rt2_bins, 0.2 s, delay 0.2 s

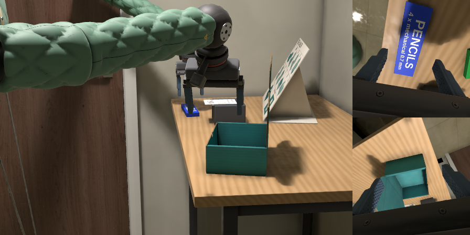R 749 -97 211, 2 42 -91, -100 4 0, 100. L 595 722 80, -1 0 -100, 96 26 -1, 78. Base. Camera 829 -1205 471, -15 96 -25, 99 15 -2

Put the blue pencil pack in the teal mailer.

0 128 128 128 128 128 128 23 127 127 101 128 128 128 75 128 128 128
